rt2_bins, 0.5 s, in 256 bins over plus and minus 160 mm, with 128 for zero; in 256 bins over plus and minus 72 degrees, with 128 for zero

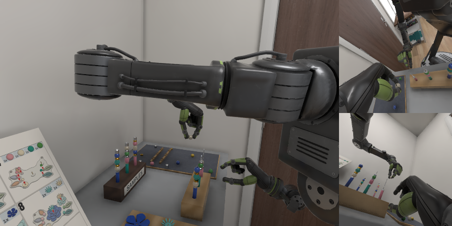R 315 137 61, 41 87 -26, 27 16 95, 15, tips 15 26 125, 15 68 125, 7 43 74, -10 40 66, -22 39 60. L 378 248 180, 0 1 -100, 7 100 1, 2, tips 15 -34 125, 16 -60 125, 6 -44 67, -10 -41 60, -21 -41 54. Base. Camera -271 478 404, 95 -23 -21, -22 -97 3

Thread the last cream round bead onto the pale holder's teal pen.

0 128 128 128 128 128 128 216 128 128 128 128 128 128 128 128 128 128 128 128 128 128 128 73 125 134 128 128 93 254 128 128 128 128 128 128 128 128 128 128 128 128 128 128 128 128 128 128
